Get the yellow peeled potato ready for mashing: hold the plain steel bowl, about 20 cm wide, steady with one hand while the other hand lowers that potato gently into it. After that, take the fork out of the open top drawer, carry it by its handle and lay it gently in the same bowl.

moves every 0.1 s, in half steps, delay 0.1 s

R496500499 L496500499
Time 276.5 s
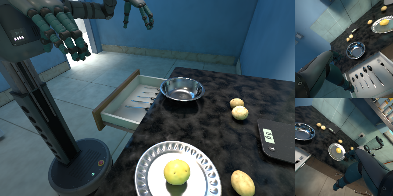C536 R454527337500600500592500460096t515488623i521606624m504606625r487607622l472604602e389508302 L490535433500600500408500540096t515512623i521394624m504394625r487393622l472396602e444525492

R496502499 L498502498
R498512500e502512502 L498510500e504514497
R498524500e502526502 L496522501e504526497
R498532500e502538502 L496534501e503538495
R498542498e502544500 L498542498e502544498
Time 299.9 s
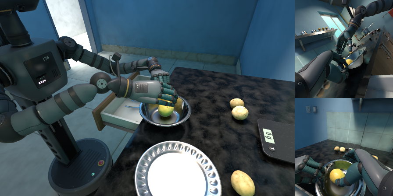C536 R512580362545576547589467468078t515500624i521593625m504594626r488594622l472595607e409569319 L511594387513569429488572568032t514477624i524431625m506429625r490459560l479461555e448598463

L489446537m500496500r500501507l500500504
L488438541l500500503
R496500501 L489440537r500501503
L491452526r500500501l500500501
L493470514l501500501
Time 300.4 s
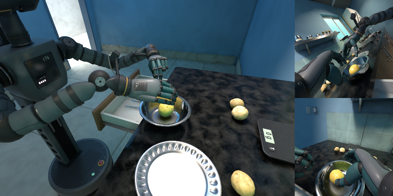C536 R512580363545576547589467468078t515500624i521593625m504594626r488594622l472595607e409569319 L509581397513569429487572568037t514479624i524428625m506427625r490460565l478461559e449593470

L495484505
hold
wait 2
Li500498501m500501500
Lt500507502i498490502m500509496
Lt500519502i495479501m499522480
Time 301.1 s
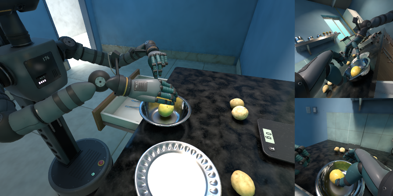C536 R512580362545576547589467468078t515500624i521593625m504594626r488594622l472595607e409569319 L509579397513569429488572568039t514481625i523424627m506430624r490460566l479461559e449592471

Lt501527499i495473498m500527461
Lt501524497i494479496m501517458
hold
Li497496499
Lm500500497
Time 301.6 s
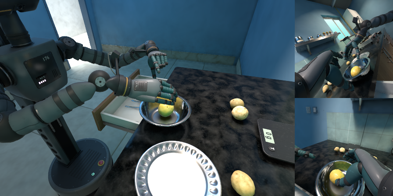C536 R512580362545576547589467468078t515500624i521593625m504594626r488594622l472595607e409569319 L509579397513569429488572568071t515511623i516395624m506457576r490460566l479461559e449592471

hold
hold
R487498498500498500500 L492500500504502499500
R475496497500494500500 L486502501510504498500
R456494496500492500500 L478502500516508499500
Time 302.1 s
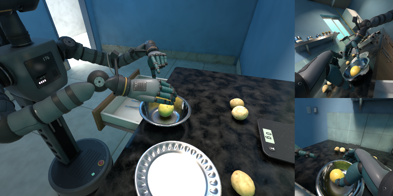C536 R508579362543577548590467471078t515500624i521593625m504594626r488594622l472595607e407569317 L508579398512572432490569572071t515512623i515395624m506457575r490460566l479461559e449592471

R440494498500488500500 L467504500520512498500
R424494497500484502500 L460506502526516497500
R411492495500482502500 L456510503530518496500
R405490496500482500500 L454508503530518498500
R407490496502482500500 L454510503530518498500
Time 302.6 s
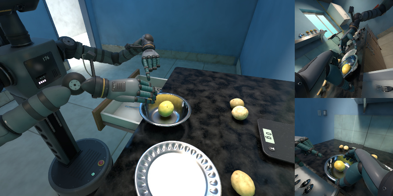C536 R488578362537577553593467483078t515500624i521593625m504594626r488594622l472595607e394570306 L498582399506586449502551586071t515512623i515395624m506457575r490460566l479461559e451586474

R420492498500482502500 L456514503532518496500
R434494499500484502500 L457518500532518498500
R453496499500490500500 L464522501532518498500
R469498498500494500500 L469528500530518498500
R484498501 L473536499530518498500
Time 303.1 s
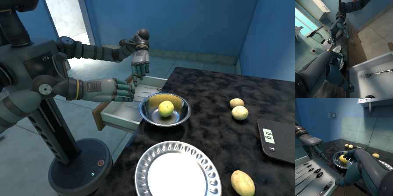C536 R473576362531577557594467493078t515500624i521593625m504594626r488594622l472595607e382569300 L488589401502597476519523595071t515512623i515395624m506457575r490460566l479461559e454582472

R494498501 L475540497532520496500
L477544498530518496500
L477550498528516498500e509496482
L478562500526516497500
L478572500522514498500
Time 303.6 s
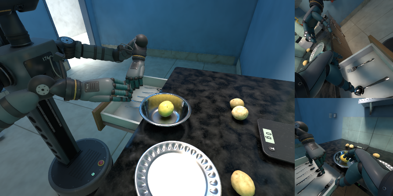C536 R472576362530577557594468494078t515500624i521593625m504594626r488594622l472595607e382569300 L482602402504600503536495593071t515512623i515395624m506457575r490460566l479461559e455581468

L480582500518510498500
L484584501512506498500
L488574500508504498500
L492558502
L494538501502502500500
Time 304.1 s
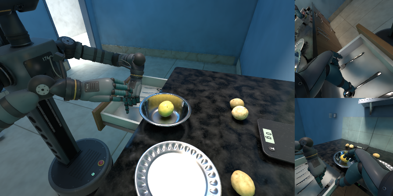C536 R472576362530577557594468494078t515500624i521593625m504594626r488594622l472595607e382569300 L478624403506599514541484590071t515512623i515395624m506457575r490460566l479461559e452588468

L498522500
L498510500
hold
hold
hold
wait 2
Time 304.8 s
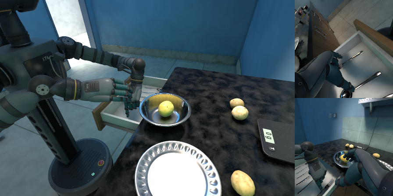C536 R472576362530577557594468494078t515500624i521593625m504594626r488594622l472595607e382569300 L478626403506599515542484590071t515512623i515395624m506457575r490460566l479461559e452589468

R498500502
hold
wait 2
L498512500
L498524500
L496536501
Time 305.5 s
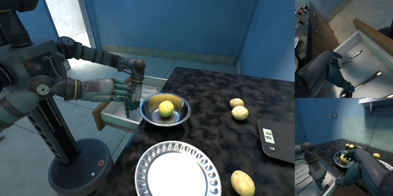C536 R472576362530577557594468494078t515500624i521593625m504594626r488594622l472595607e382569300 L478629403506599514542484590071t515512623i515395624m506457575r490460566l479461559e451590468

L496542503
L498536502
L498522500
L498508500
hold
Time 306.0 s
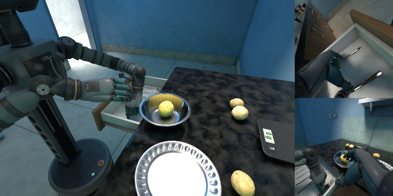C536 R472576362530577557594468494078t515500624i521593625m504594626r488594622l472595607e382569300 L478637403506599515542484590071t515512623i515395624m506457575r490460566l479461559e450593468

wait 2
L498500500
L498504500
L498508500
L498510500
L498508500
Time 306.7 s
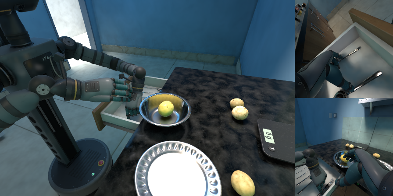C536 R472576362530577557594468494078t515500624i521593625m504594626r488594622l472595607e382569300 L478638403506599515542484590071t515512623i515395624m506457575r490460566l479461559e449594468

L498508500
L498506500
L498498500
hold
hold
